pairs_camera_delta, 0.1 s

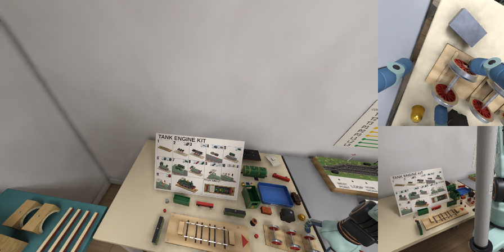R 488 442 515, 1 78 63, -97 -15 20, 75, tips 0 -45 147, 40 23 147, -39 23 147. Base. Camera 716, 0 -78 -63

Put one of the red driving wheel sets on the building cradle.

position x=+0 y=+8 z=+6 rotation rx=+0.1 ry=+0.0 rz=-0.1 grip=+1 thumb thumb_x=+0 thumb_y=+0 thumb_z=+0 index index_x=+0 index_y=+0 index_z=+0 middle middle_x=+0 middle_y=+0 middle_z=+0 | base forward=+0 left=+0 turn_left=+0.0
